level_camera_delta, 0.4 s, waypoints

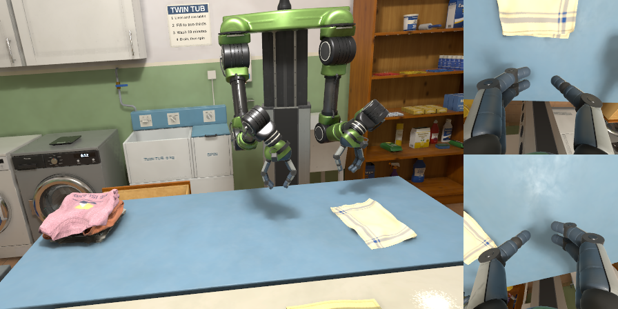R 134 454 1052, 0 100 -6, -98 1 18, 32, tips 0 -25 145, 12 24 146, -12 24 146. L 424 474 1219, -15 99 -3, -97 -15 -18, 33, tips 0 25 146, 12 -24 146, -12 -24 146. Base. Camera 1458, -2 31 95, 100 6 0

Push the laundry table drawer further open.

R503501498500500500500t500500500i500501500m500500500 L502501498500500500501t500500500i500500500m500500500 B476487458
